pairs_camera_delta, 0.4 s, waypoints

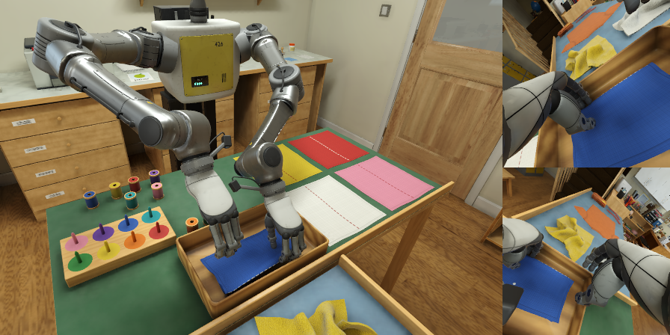R -62 146 606, -4 84 55, 54 48 -70, 56, tips 13 15 134, 25 86 135, 6 87 135, -11 87 131. L 70 209 724, -2 85 53, -54 -45 71, 29, tips 15 -28 134, 25 -74 136, 6 -73 135, -11 -74 132. Base. Camera 1360, 4 -84 -55

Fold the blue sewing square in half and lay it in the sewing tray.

R: position x=+0 y=+0 z=+0 thumb thumb_x=+0 thumb_y=+0 thumb_z=+0 index index_x=+0 index_y=+0 index_z=+0 ring ring_x=+0 ring_y=+0 ring_z=+0 | L: position x=+0 y=+2 z=+2 rotation rx=+0.3 ry=+0.0 rz=+0.2 grip=+1 thumb thumb_x=+0 thumb_y=+0 thumb_z=+0 index index_x=+0 index_y=+0 index_z=+0 middle middle_x=+0 middle_y=-2 middle_z=+0 ring ring_x=+0 ring_y=+0 ring_z=+0 | base forward=+0 left=+0 turn_left=+0.0
